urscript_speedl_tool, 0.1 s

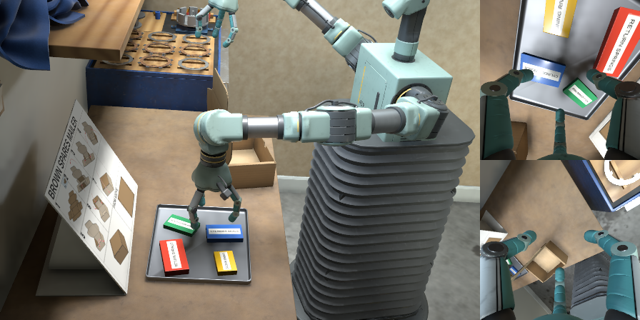R -32 628 1757, -24 96 -12, 89 27 38, 85, tips 0 -50 147, 44 25 147, -43 25 147. L -6 864 1162, 0 100 -1, -60 0 -80, 92, tips 0 55 147, 47 -27 146, -47 -27 147. Base. Camera 1787, 4 52 85, 100 -8 0

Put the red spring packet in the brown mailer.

speedl(in_tool([-0.022, -0.007, -0.002, -0.01, 0.02, -0.01]), a=5) # right
rq_move(103) # right
set_thumb([0.000, 0.000, 0.000]) # right
set_index([0.000, 0.000, 0.000]) # right
set_middle([0.000, 0.000, 0.000]) # right
speedl(in_tool([0.013, 0.013, 0.008, 0.02, -0.01, 0.00]), a=5) # left
rq_move(88) # left
set_thumb([0.000, 0.000, 0.000]) # left
set_index([0.000, 0.000, 0.000]) # left
set_middle([0.000, 0.000, 0.000]) # left
set_base([0.049, 0.227, -0.22])
